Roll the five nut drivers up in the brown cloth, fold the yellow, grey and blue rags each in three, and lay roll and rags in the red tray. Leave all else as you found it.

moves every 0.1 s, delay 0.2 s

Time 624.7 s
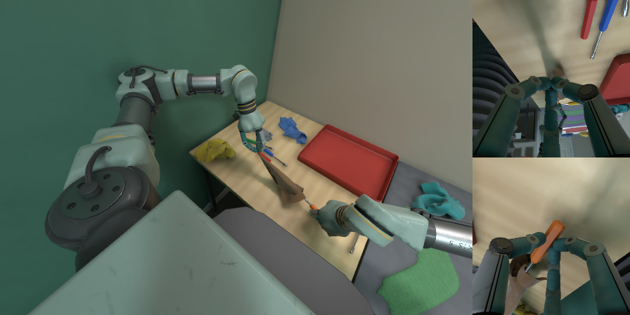C551 R573634294508594533423527442010t500483645i505509643m493509643e626560241 L521610351528593475541513591002t500508648i507495647m491495647e435554354

R505501494
R505501493
R504501493
R502500495
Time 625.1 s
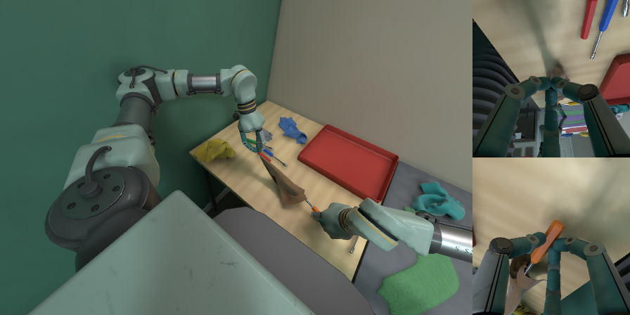C551 R575635293508594533423527442010t500483645i505509643m493509643e627560239 L521610351528593475541513591002t500508648i507495647m491495647e435554354

hold
hold
hold
hold
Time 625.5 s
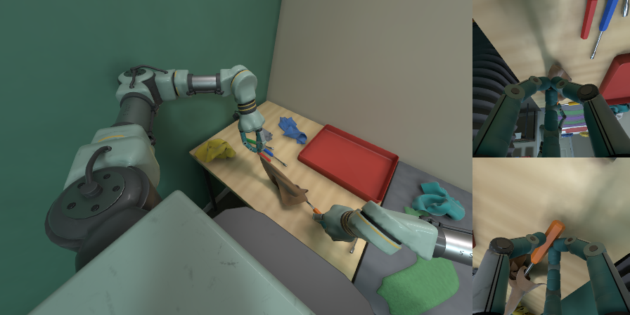C551 R575635292508594533423527442010t500483645i505509643m493509643e628561237 L521610351528593475541513591003t500508648i507495647m491495647e435554354

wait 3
R502499497
R503500495
R504501494
R504501494
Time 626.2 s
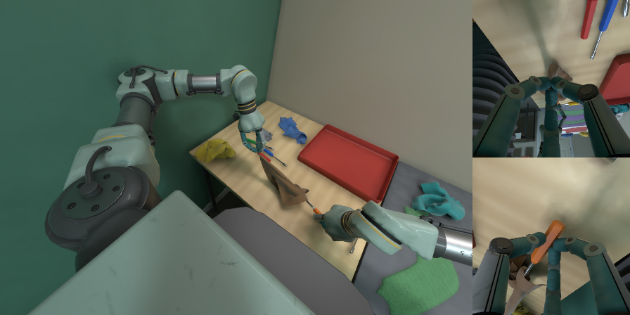C551 R576635292508594533423527442010t500483645i505509643m493509643e628560237 L521610351528593475541513591003t500508648i507495647m491495647e435554354

R504501494 Lm515508492
R504500494e502496496
R504501494e502496496
R505500494e502497495
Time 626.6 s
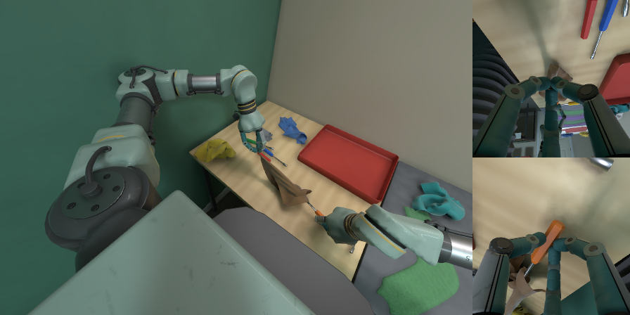C551 R577636290508594533423527442010t500484645i505509643m493509643e629561235 L521610351528593475541513591003t500508648i507495648m490495647e435554354

R505501493e503502492
R505501493
R505501493
R505501493
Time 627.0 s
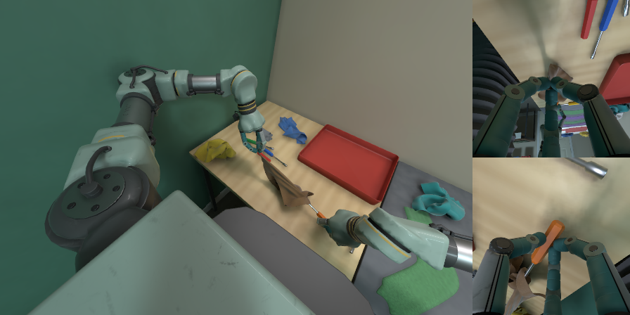C551 R578636288508594534423527442010t500484645i505509643m493509643e630560234 L521610351528593474541513591003t500508648i507494648m490494647e435554354

R504501493
R504501493
hold
R503501496
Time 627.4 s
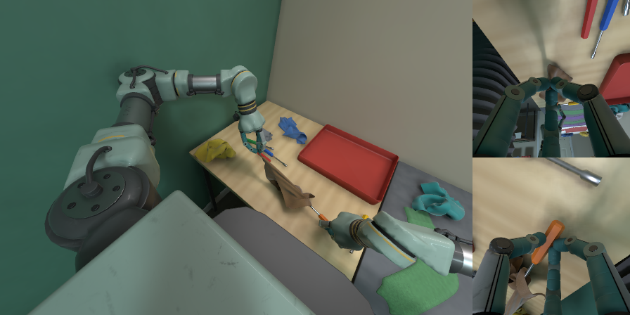C551 R579637287508594534423527442010t500484645i505509643m493509643e631560231 L521611351528593474541513591003t500507648i506493648m490494647e435554354

hold
hold
hold
hold
hold
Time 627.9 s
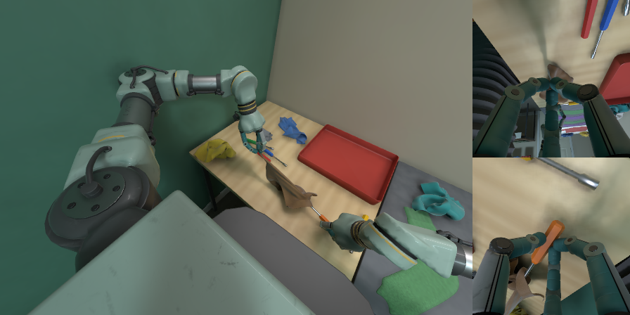C551 R580637287508594534423527442010t500484645i505509643m493509643e631561230 L521611351528593474541513590004t500507647i506492648m488495648e435554354

hold
hold
hold
hold
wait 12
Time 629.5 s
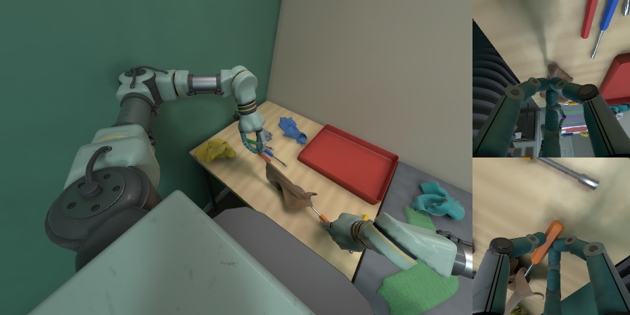C551 R580637287508594534423527442010t500484645i505509643m493509643e631561230 L521611351528593474541513590004t500507647i506492648m488495648e435554354

hold
hold
hold
hold
hold
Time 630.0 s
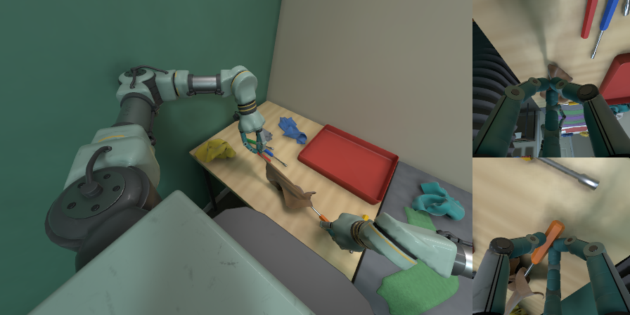C551 R580637287508594534423527442010t500484645i505509643m493509643e631561230 L521611351528593474541513590004t500507647i506492648m488495648e435554354

hold
hold
hold
hold
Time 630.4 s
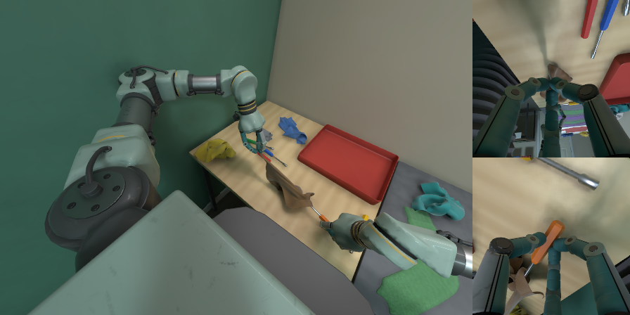C551 R580637287508594534423527442010t500484645i505509643m493509643e631561230 L521611351528593474541513590004t500507647i506492648m488495648e435554354

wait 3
R502500496
R504500494
R505501492
R506501492
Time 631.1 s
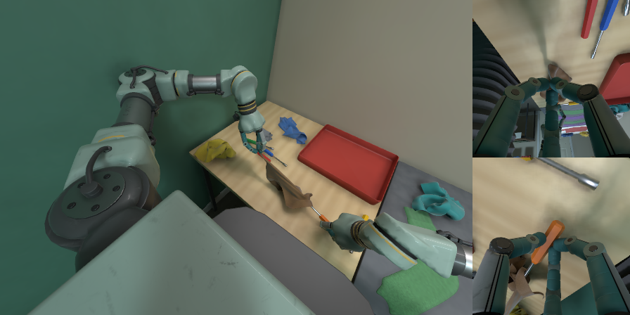C551 R580637287508594534423527442010t500484645i505509643m493509643e631561230 L521611351528593474541513590004t500507647i506492648m488495648e435554354

R506501491
R506501492
R505500493 Lt500490495
R504500494 Lt500490495
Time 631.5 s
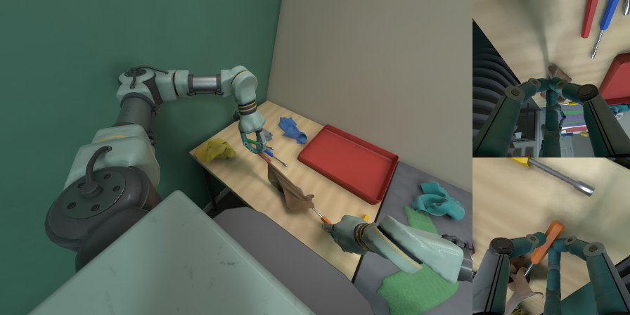C551 R582637285508594534423527442010t500484645i505510643m493509643e632561228 L521611351528593474541513591000t500504646i503494646m491496647e435554354

R504500494
R504500494
hold
hold
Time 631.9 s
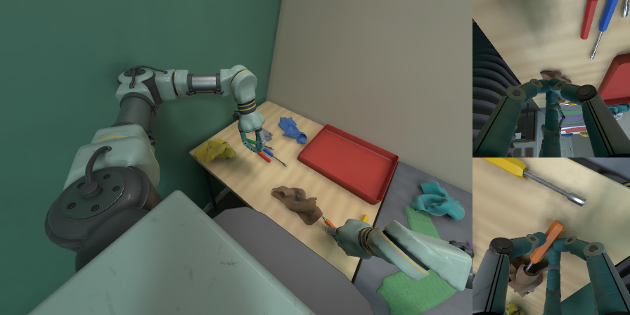C551 R583638283508594533423527442010t500484645i505510643m493509643e633561225 L521610351528593475540513591000t500504646i503493647m491496647e435554354

Lt500493496i493509494m511505494
Lt500497499i498505498m505501498
hold
L500499498500501500500t500498498i498504497
L502498497500503499500t500503499i502502499m501499498
L505498494501505499500t500513500i511497500m493495499
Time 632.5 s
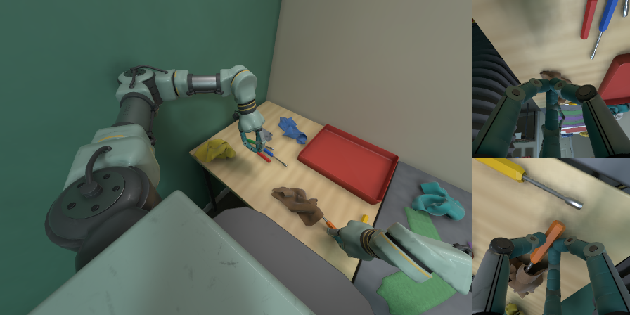C551 R584638282508594533423527442010t500484645i505510643m493509643e633561223 L521610351528593475541513591000t500505647i504493647m491496647e435554354

L509498491502509497500t500517500i516494500m488492500
L512497487504512496500t500516500
L514497485504515494500
L516496483505517494500t500504500m497498500
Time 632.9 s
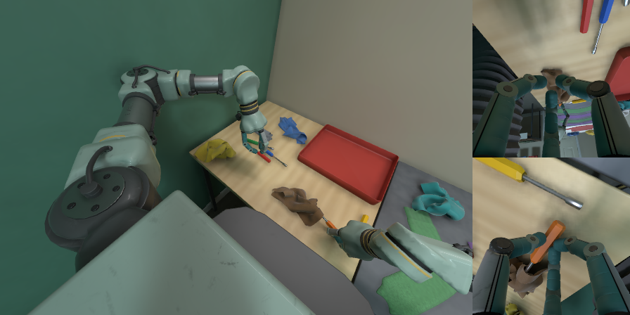C551 R584638282508594533423527442010t500484645i505510643m493509643e634561223 L523610349528592474548511587020t500518646i515490646m484491646e436554354

L517497482505519493500
L518497482505519493500i501501500e517499504
L518497482504519493500t500499500i500501500e519497504
L518497482504518494500e520497504
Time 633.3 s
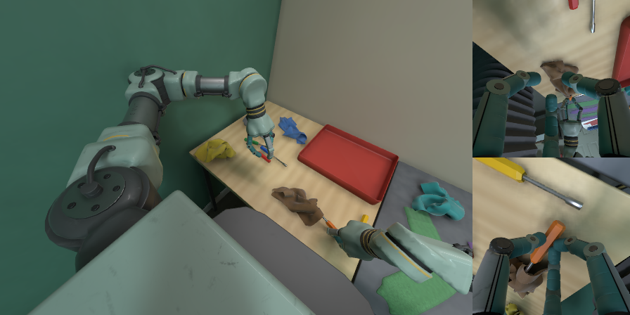C551 R584638282508594533423527442010t500484645i505510643m493509643e633561223 L529609344529592473566501575033t500525646i521487646m479488647e440555355

L517497482505519494500e519500503
L517497482505519493500
L517496482505519493500
L517499482504518493500
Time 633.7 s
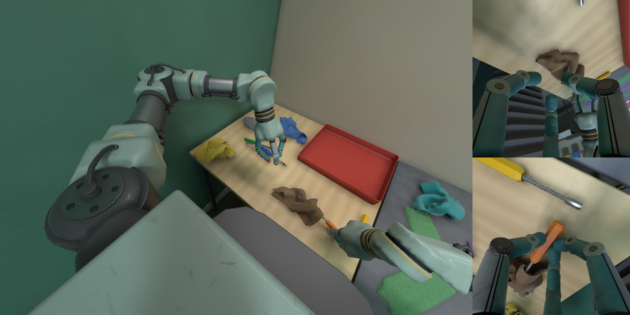C551 R584638282508594533423527442010t500484645i505510643m493509643e633561223 L535609338530591471581492557032t500524646i521488646m479488647e446554357

L517498481504518493500
R500498499 L518498482504518493500
L517499481505518493500
L517500482505518492500
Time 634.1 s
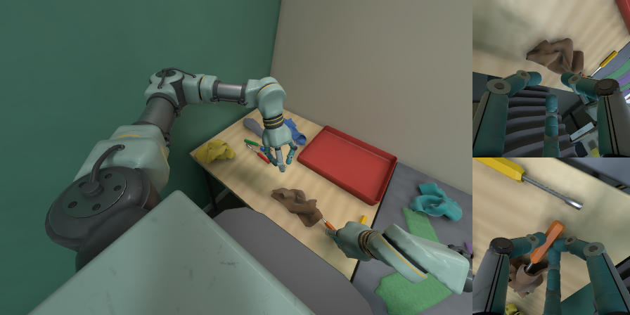C550 R583640286507594533424527441010t500484645i505510643m493509643e633562229 L540610335531590470591482538032t500524646i521488646m479488647e450556360

L516502481504518492500
L517502481504518491500
L516503481504518492500
L516503481504518491500
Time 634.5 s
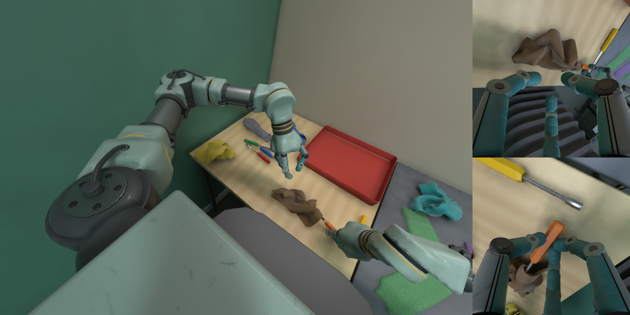C550 R583639286508594533424527441010t500484645i505510643m493509643e633562229 L546610329532589467595471515032t500524646i521488646m479488647e457557360

L516505482504518491500
L516505481504518491500
L516505481504518491500
L516504481504518491500
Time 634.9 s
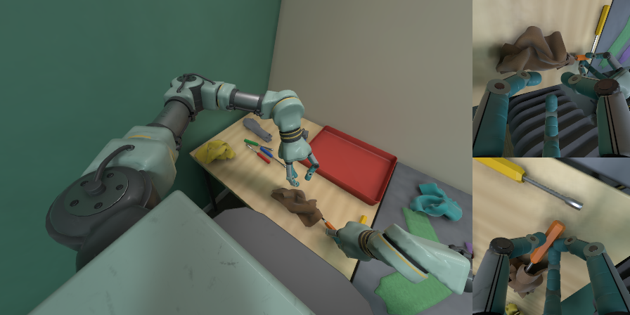C550 R583639286508594533424527441010t500484645i505510643m493509643e633562229 L552612323534587465592461492032t500524646i521488646m479488647e463559360

L517505481504517491500
L518507480504517491500
L519510477504517490500
L520512476504518490500
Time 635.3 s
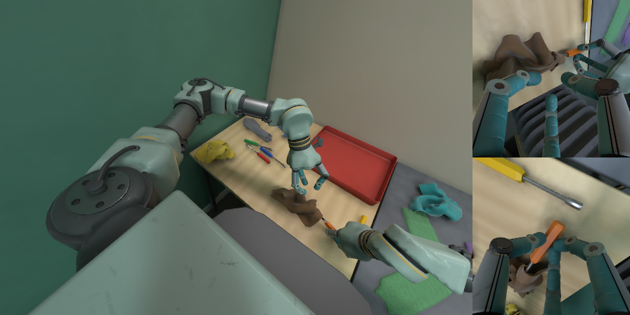C550 R583639286508594533424527441010t500484645i505510643m493509643e633562229 L559614316535585461583452470032t500524646i521488646m479488647e470562359

L521515474504517490500
L521517474505516491500
L520517474505514492500
L518515477504512492500
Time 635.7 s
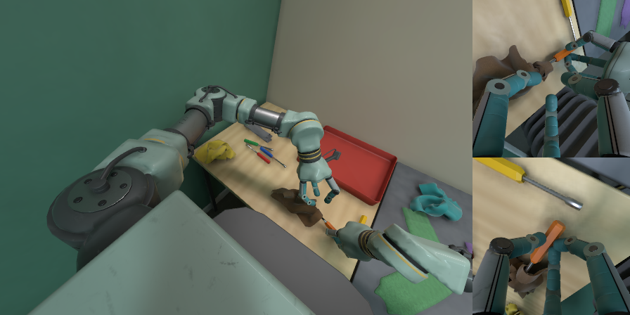C550 R583639286508594533424527441010t500484645i505510643m493509643e633562229 L567619308536583458568445451032t500524646i521488646m479488647e478566358

L514512482503509494500
L509508487502506496500
L504503494
L501501497
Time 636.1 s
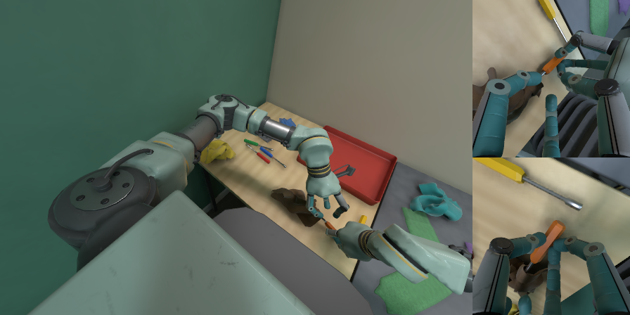C550 R583639286507594533424527441010t500484645i505510643m493509643e633562229 L573625300537582457555443439032t500524646i521488646m479488647e486571355

L499499499500500499500
hold
hold
hold
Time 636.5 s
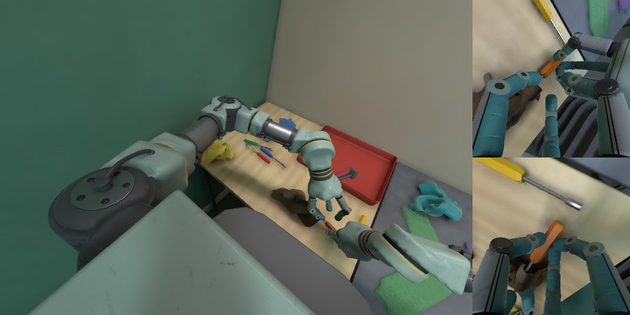C550 R583639286507594533424527441010t500484645i505510643m493509643e633562229 L574626299537582457554443438032t500524646i521488646m479488647e488572354

hold
L498499500
L498499501
hold
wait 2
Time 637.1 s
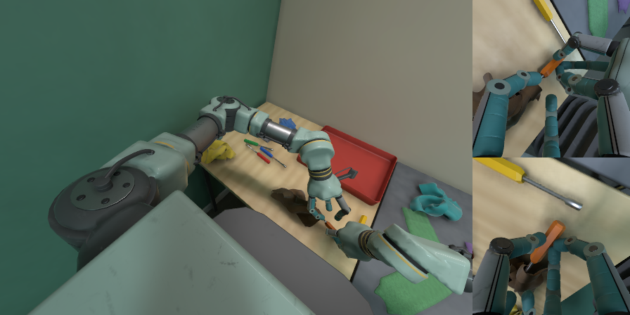C550 R583639286507594533424527441010t500484645i505510643m493509643e633562229 L574626300538582457554443438032t500524646i521488646m479488647e488572354

L500502498499500499500
L501506497497500498500
L502509496496500497500
L502510496495499496500
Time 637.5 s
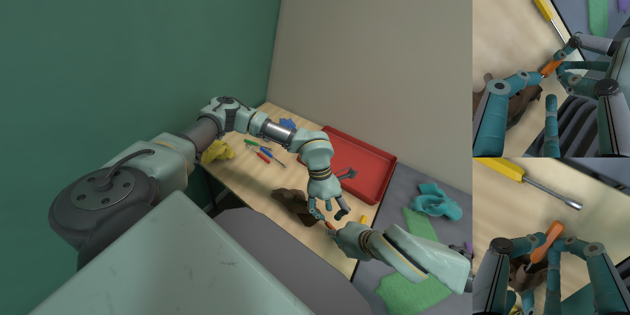C550 R583639286507594533424527441010t500484645i505510643m493509643e633562229 L574626300538581456553442438032t500524646i521488646m479488647e488572354

L503511495495500495500
L503512495495500496500
L502512495497500497500
L502512496498500498500
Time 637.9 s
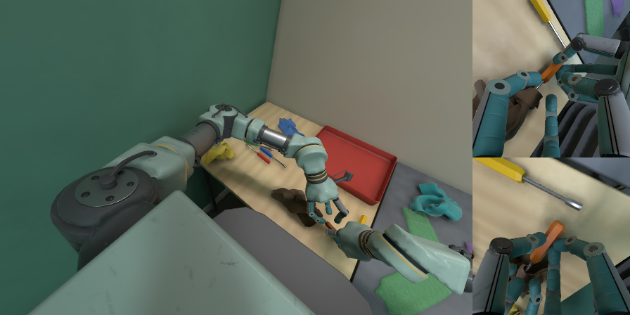C550 R583639286507594533424527441010t500484645i505510643m493509643e633562229 L575630298542577451550436442032t500524646i521488646m479488647e486578353

L501511497
L501509498
L500505498
hold
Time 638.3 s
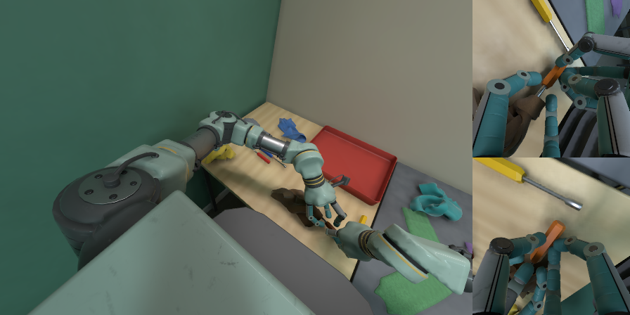C550 R583639286507594533424527441010t500484645i505510643m493509643e633562229 L576635297544574449549433444032t500524646i521488646m479488647e485583351

hold
hold
L498499501t500497500i497502500m504502500
L497499502t500496500i496502500m505503500
L496499503t500496500i496502500
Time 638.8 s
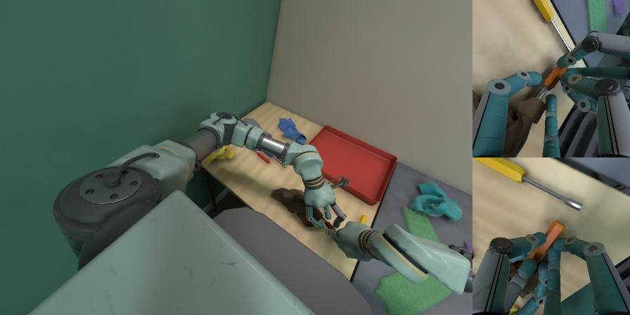C550 R583639286507594533424527441010t500484645i505510643m493509643e633562229 L577636297544574449549433444032t500524646i521488646m479488647e485584351

L495499503t500496500i496502500m504502500
L495499503t500499500i498501499m503502499
L496499503t500495498i493504497m507504497
Lt500499500i498501499m502501499
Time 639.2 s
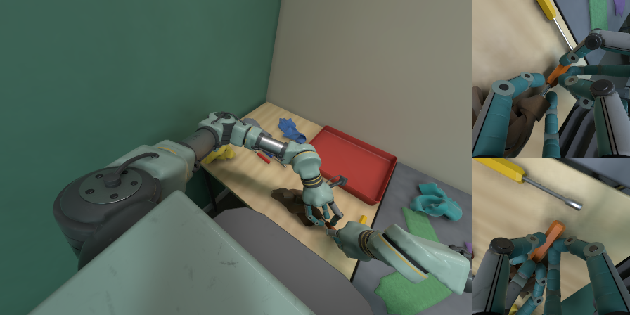C550 R583639286507594533424527441010t500484645i505510643m493509643e633562229 L576636298544574449549433444021t500518646i516491647m484491647e484584351

Lt500496499i495503498m505503498
Lt500500502i502499502m498499502
Lt500499500i499501500m502501500
Lt500501501i503499502m497498502
Lt500501500
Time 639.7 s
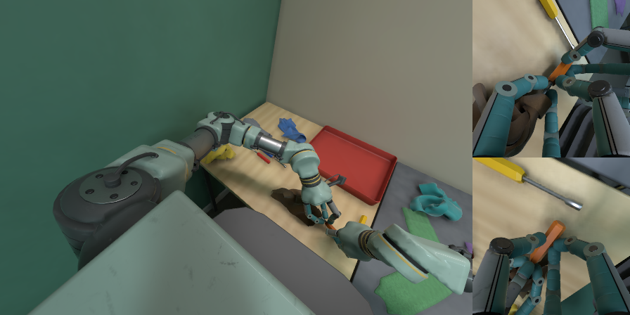C550 R583639286507594533424527441010t500484645i505510643m493509643e633562229 L575636299544574449549433444013t500515646i512493645m488493646e483583352

hold
Lm499499500
hold
L498499500
L497498501
L496498503
L495497504
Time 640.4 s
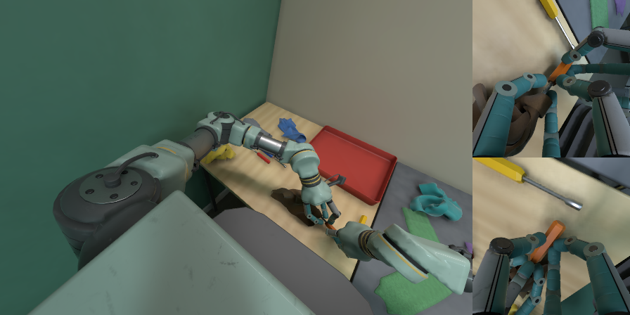C550 R583639286507594533424527441010t500484645i505510643m493509643e633562229 L575636299544574449549433444017t500516646i514492647m486492647e483583352

L495497505
L495496504
L495496504
L494496505
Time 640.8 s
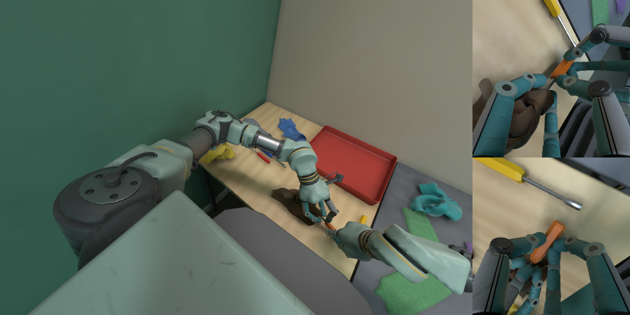C550 R583639286507594533424527441010t500484645i505510643m493509643e633562229 L573636300544574449549433444017t500516646i514492647m486492647e482583352

L494496505
L495496505
L495497505
L495497505
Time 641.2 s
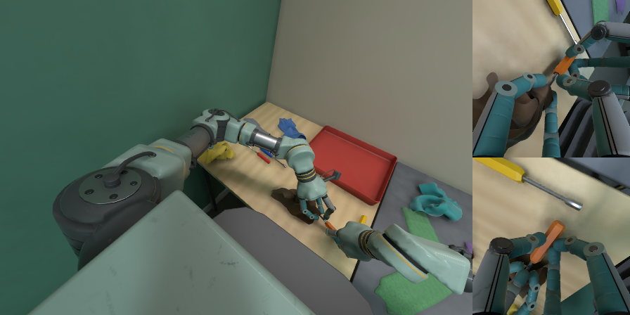C550 R583639286507594533424527441010t500484645i505510643m493509643e633562229 L572635302544574450549433444017t500516646i514492647m486492647e479582353

L494497505
L494496505
L494496505
L495496504
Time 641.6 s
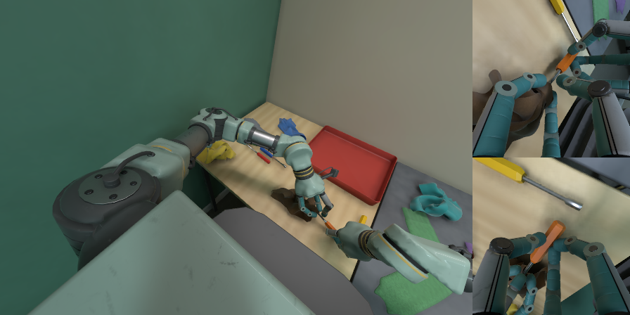C550 R583639286507594533424527441010t500484645i505510643m493509643e633562229 L570634304544574449549433444017t500516646i514492647m486492647e478581354

L495497503
L496498502
Li499499500
hold
